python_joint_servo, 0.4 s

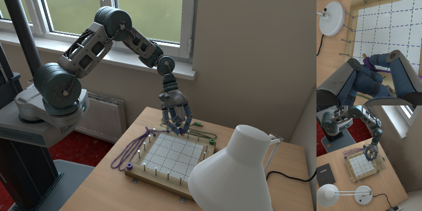R joints 17 -72 48 95 51 39 -103, 593 111 92, 37 -52 -77, -45 62 -64, 0, tips 0 21 128, 14 0 156, 0 -19 96, -17 0 157. Torso joints 502. Base. Camera 670 -543 665, -21 79 -57, 97 25 0
arm.servo_j([0.305, -1.265, 0.846, 1.661, 0.883, 0.682, -1.800])
arm.gripper.move(0.000)
arm.move_thumb(0.000, 0.021, 0.128)
arm.move_index(0.014, 0.000, 0.156)
arm.move_middle(0.000, -0.019, 0.096)
arm.move_ring(-0.017, 0.000, 0.157)
torso.move(0.502)
base.move(0.000, 0.000, 0.000)

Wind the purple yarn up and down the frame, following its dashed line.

arm.servo_j([0.221, -0.985, 0.999, 1.359, 0.921, 0.616, -2.094])
arm.move_thumb(0.000, 0.029, 0.121)
arm.move_index(0.002, 0.000, 0.150)
arm.move_middle(0.000, -0.024, 0.096)
arm.move_ring(-0.004, 0.001, 0.150)
torso.move(0.503)
